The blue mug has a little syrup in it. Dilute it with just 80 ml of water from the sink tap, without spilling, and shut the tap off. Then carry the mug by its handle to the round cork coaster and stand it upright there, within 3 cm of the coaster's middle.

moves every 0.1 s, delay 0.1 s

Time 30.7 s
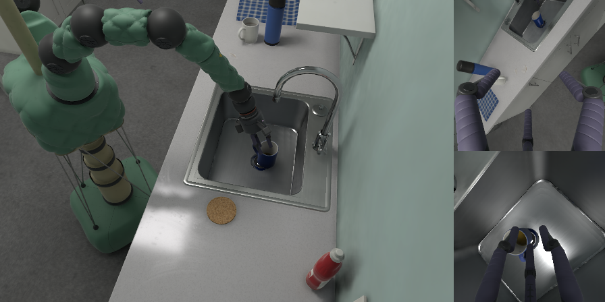C554 R537745432539587470451492413040e461622435 L431668558565568466441518421102e325572559

R521450460513511495495
R526447468514510493500
R531445475514509492492
R535444485514507490500
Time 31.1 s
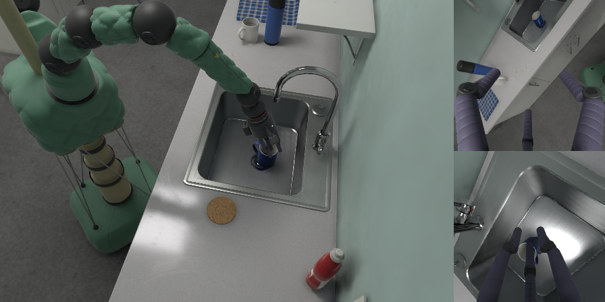C554 R544729418541589479441508420031e457612426 L431668558565568466441518421102e325572559

R538444492514506489491
R541444500514505488500
R543445505514505487493
R545447507513504487500
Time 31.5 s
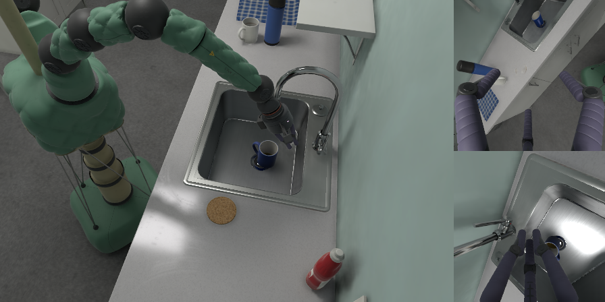C554 R557711414550586489437528428015e455606423 L431668558565568466441518421102e325572559

R547452507512504487500
R550467504510503490500
R551483500507502493500
R544497498504501496500
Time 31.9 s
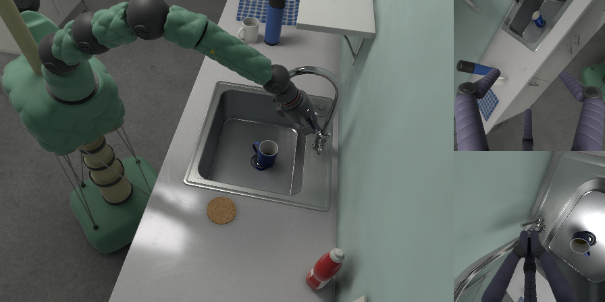C554 R573695416562579498439546436007e457608423 L431668558566568466441518421102e325572559

R532504497
R517503498
R506500499
hold
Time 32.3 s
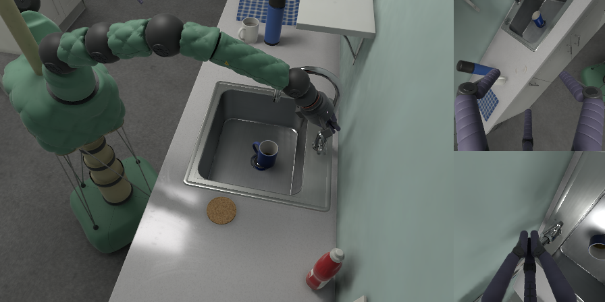C554 R586696415564577501440550438007e464620425 L431668558565568466441518421102e325572559

hold
hold
hold
R502507502
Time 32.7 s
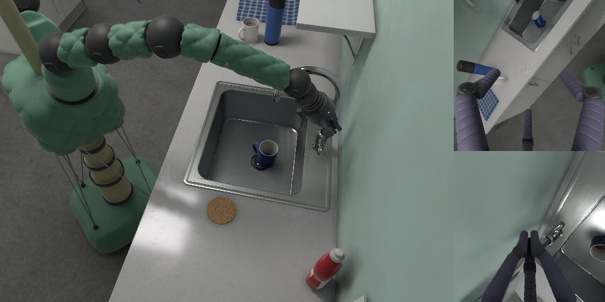C554 R586696415564577500440551438007e464621425 L431668558566568466441518421102e325572559

R506515503
R509524506
R511526506
R507524507
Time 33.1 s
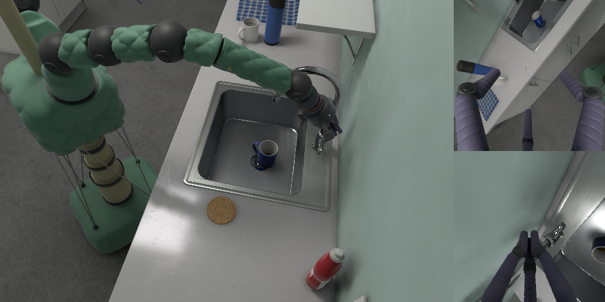C554 R588700416564577500440550438007e466626426 L431668558566568466441518421102e325572559

R501520507
R493512506
R487507505
R485502504
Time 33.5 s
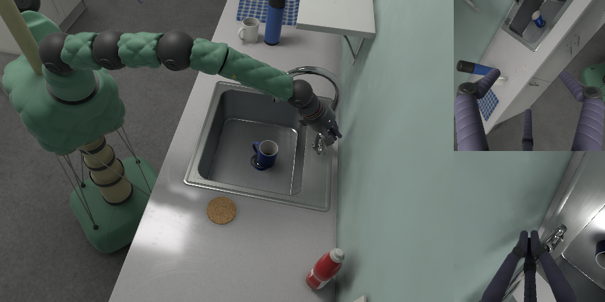C554 R590708418564577500440550438007e468632427 L431668558565568466441518421102e325572559

R482504505
hold
hold
hold
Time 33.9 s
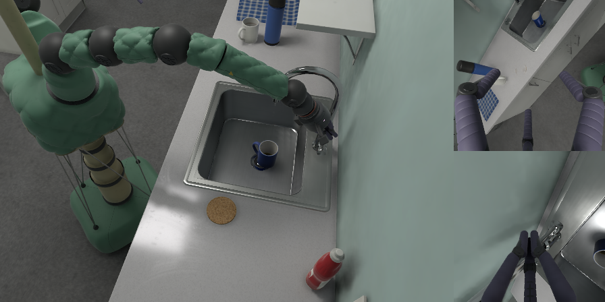C554 R587708419565576500440551438006e467627426 L431668558565568466441518421102e325572559

R494504502
hold
hold
R492504502
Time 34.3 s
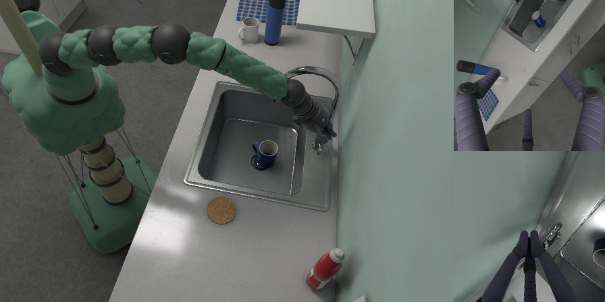C554 R587708419565576500440551438006e466627426 L431668558565568466441518421102e325572559

R491504502
R491504502
R492504502
hold
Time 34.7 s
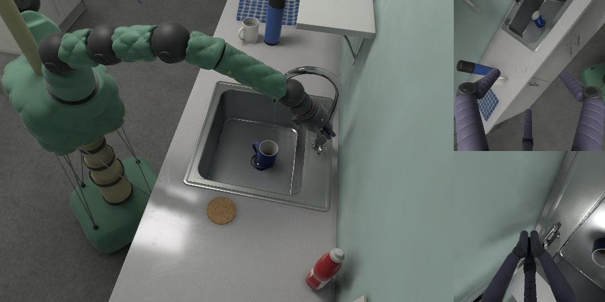C554 R586708419565576500440551438006e466626426 L431668558565568466441518421102e325572559

hold
hold
hold
hold
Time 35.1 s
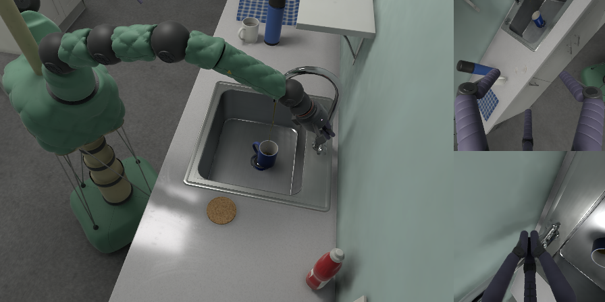C554 R586708419565576500440551438006e466625426 L431668558565568466441518421102e325572559

hold
hold
hold
hold
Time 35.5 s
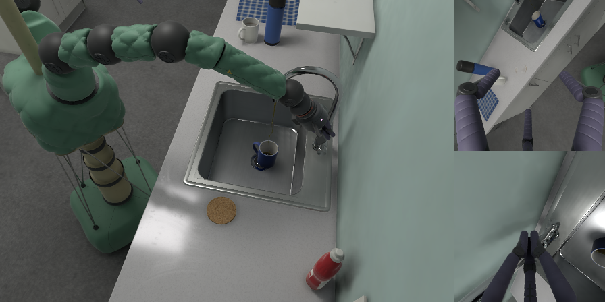C554 R586708419565576500440551438006e466625426 L431668558565568466441518421102e325572559

hold
hold
hold
hold
